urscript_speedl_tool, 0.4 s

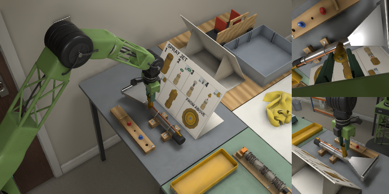R 17 1283 1100, 0 100 0, -42 0 91, 35. Base. Camera 2232, 0 76 65, 100 0 0

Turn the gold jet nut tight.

speedl(in_tool([0.000, 0.000, 0.000, 0.00, 0.00, 0.15]), a=5)
rq_move(255)
set_base([0.000, 0.000, 0.000])
